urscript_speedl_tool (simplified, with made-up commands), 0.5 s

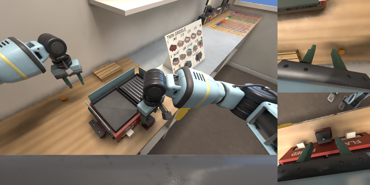R 47 459 247, -1 100 1, -71 0 -71, 66. L -323 417 406, 0 100 0, -90 0 -44, 48. Base. Head 0 50. Camera 548, 0 77 64, 100 0 0

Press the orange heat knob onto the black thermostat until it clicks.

right: speedl(in_tool([0.000, 0.000, 0.000, 0.00, 0.00, 0.00]), a=5)
right: rq_move(101)
left: speedl(in_tool([-0.078, 0.169, 0.108, 0.00, 0.01, 0.31]), a=5)
left: rq_move(144)
set_base([0.000, 0.000, 0.000])
set_head([0.00, 0.00])
